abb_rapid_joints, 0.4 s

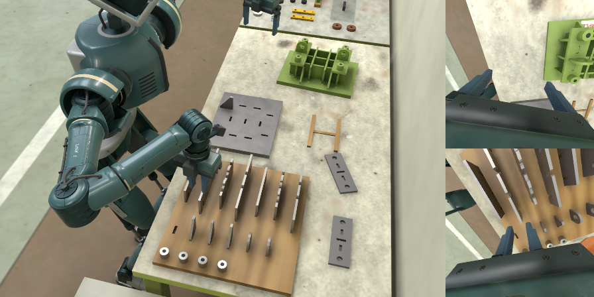R joints 93 74 -80 127 -80 100 -25, 345 -295 977, 0 2 -100, 98 -20 0, 26. L joints 0 115 2 108 -66 85 -94, 359 440 1019, -1 1 -100, 93 -36 -1, 110. Torso joints 343. Base. Camera 589 -1012 1875, -17 68 -71, 97 25 0
T_ROB_R: MoveAbsJ [93.4,74.3,-79.6,126.6,-80.5,99.7,-25.0], vmax, fine, tool0;
T_ROB_R: g_MoveTo 26.0;
T_ROB_L: MoveAbsJ [0.2,114.9,1.8,108.2,-65.9,84.6,-93.9], vmax, fine, tool0;
T_ROB_L: g_MoveTo 110.0;
Set_torso [343.3];
Set_base [0.0,0.0,0.0];

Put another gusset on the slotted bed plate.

T_ROB_R: MoveAbsJ [89.2,82.8,-80.3,122.8,-84.8,97.2,-49.4], vmax, fine, tool0;
T_ROB_L: MoveAbsJ [0.1,114.9,1.8,108.1,-65.9,84.6,-93.9], vmax, fine, tool0;
